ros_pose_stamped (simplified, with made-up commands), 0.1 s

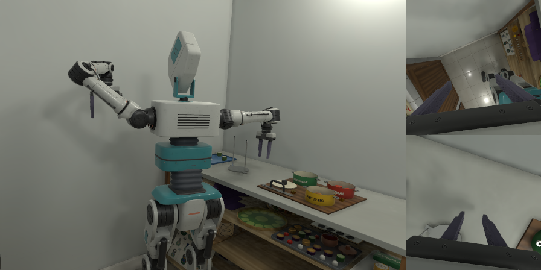R 277 -717 100, 1 0 -100, -92 -39 -1, 52. L 330 342 362, 0 0 -100, 0 -100 0, 128. Base. Camera -1325 584 527, 88 -45 -15, -44 -89 6
right_pose: {position: {x: 0.2771, y: -0.7170, z: 0.1004}, orientation: {x: -0.833, y: 0.553, z: -0.002, w: 0.002}}
right_gripper: {position: 0.0523}
left_pose: {position: {x: 0.3295, y: 0.3419, z: 0.3615}, orientation: {x: 1.000, y: 0.000, z: 0.001, w: 0.000}}
left_gripper: {position: 0.1280}
base: {forward: 0.0000, left: 0.0000, turn_left: 0.000}

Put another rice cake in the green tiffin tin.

right_pose: {position: {x: 0.2771, y: -0.7157, z: 0.1012}, orientation: {x: -0.835, y: 0.550, z: -0.003, w: 0.002}}
left_pose: {position: {x: 0.3296, y: 0.3422, z: 0.3615}, orientation: {x: 1.000, y: 0.000, z: 0.000, w: 0.000}}
base: {forward: 0.0226, left: 0.0016, turn_left: 0.115}
